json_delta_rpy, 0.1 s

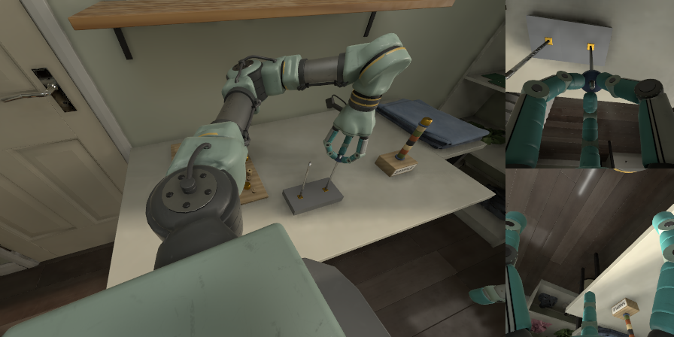R 451 -34 227, 0 0 -100, 0 100 0, 142, tips 0 -82 147, 71 41 147, -71 41 147. L 437 354 188, 0 0 -100, 84 55 0, 17, tips 0 18 146, 13 -7 145, -15 -8 146. Base. Head 67 46. Camera 56 76 551, 26 64 -72, 92 -38 0

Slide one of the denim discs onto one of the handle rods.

{"left": {"position": {"x": -0.9, "y": -0.2, "z": -19.7}, "grip": 0.02}}
